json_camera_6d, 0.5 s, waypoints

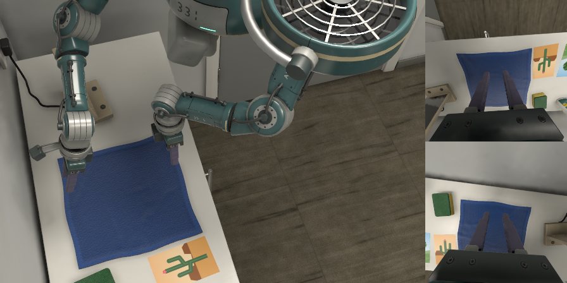R -342 93 1398, -28 55 79, -31 -83 47, 30. L -98 29 1439, -2 50 87, 31 83 -47, 30. Camera 1439, 2 -50 -87
{"right": {"position": [-0.342, 0.093, 1.398], "rotation": [-0.908, 0.111, -0.404, -0.310, -0.828, 0.468], "gripper": 0.030}, "left": {"position": [-0.098, 0.029, 1.439], "rotation": [0.950, -0.259, 0.172, 0.310, 0.826, -0.471], "gripper": 0.030}}

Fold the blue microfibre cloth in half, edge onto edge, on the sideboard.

{"right": {"position": [-0.343, 0.153, 1.505], "rotation": [-0.908, 0.111, -0.405, -0.309, -0.828, 0.468], "gripper": 0.030}, "left": {"position": [-0.100, 0.090, 1.548], "rotation": [0.951, -0.259, 0.171, 0.310, 0.828, -0.468], "gripper": 0.030}}
